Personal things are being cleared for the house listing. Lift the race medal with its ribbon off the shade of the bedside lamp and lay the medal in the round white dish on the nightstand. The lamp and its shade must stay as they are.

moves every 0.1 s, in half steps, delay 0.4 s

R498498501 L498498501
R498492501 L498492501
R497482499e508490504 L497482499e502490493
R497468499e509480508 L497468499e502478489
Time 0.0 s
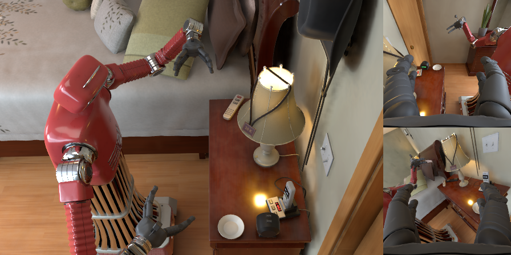C550 R464774397548519585576540448126t518426647i518574647m482574647r482426647e387826362 L482769553500517401400504501126t518574647i518426647m482426647r482574647e428820623

R496456501e509466508 L496456501e502464489
R496448501e508456504 L496448501e504456492
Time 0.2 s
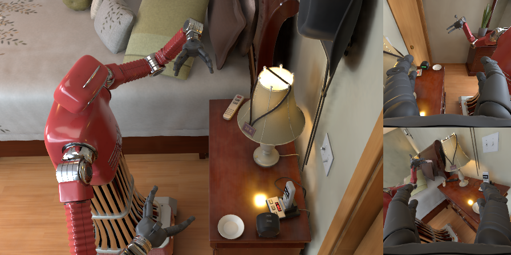C550 R464773397548519585576540448126t518426647i518574647m482574647r482426647e387826362 L482769553500517401400504501126t518574647i518426647m482426647r482574647e428820623

R498448501e507456502 L498446501e504454492
R500448500e504456501 L499448498e504456492
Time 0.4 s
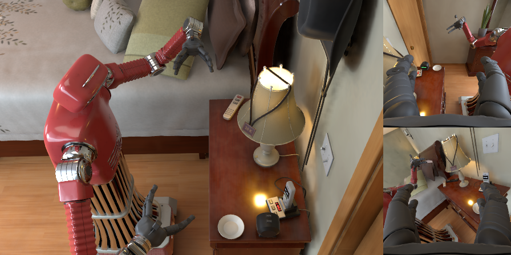C550 R464770397548519585576540448126t518426647i518574647m482574647r482426647e388824363 L482766553500517401400504501126t518574647i518426647m482426647r482574647e429817621

R500454500e503460501 L499456498e501460496
R498460501e501464504 L498460501e497462497
